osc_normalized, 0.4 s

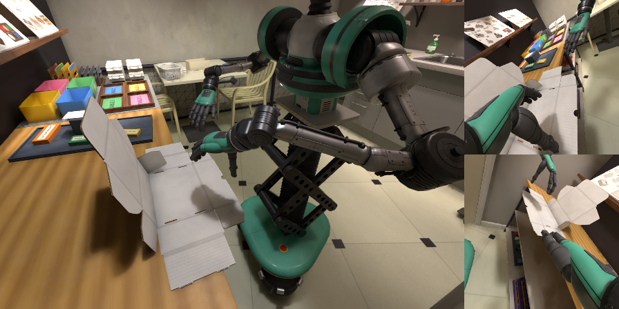R 355 -197 870, 6 9 -99, 55 83 11, 29, tips 56 104 74, 27 143 96, 4 153 102, -18 145 97, -40 123 85. L 423 189 931, 6 -20 -98, -60 78 -20, 96, tips 15 9 124, 21 -104 125, 4 -105 126, -12 -103 121, -28 -101 104. Base. Camera 543 658 1291, -27 -78 -57, -94 33 0

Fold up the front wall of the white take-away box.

[-0.113, 0.232, -0.201, 0.158, -0.085, 0.141, 0.39, 0.000, 0.000, 0.000, 0.000, 0.000, 0.000, 0.000, 0.000, 0.000, 0.000, 0.000, 0.000, 0.000, 0.000, 0.000, 0.249, 0.013, -0.010, 0.115, 0.010, -0.247, -0.80, 0.000, 0.011, -0.012, 0.000, 0.012, -0.004, 0.000, 0.031, -0.007, 0.000, 0.034, 0.006, 0.000, 0.013, 0.009, 0.000, 0.000, 0.000]
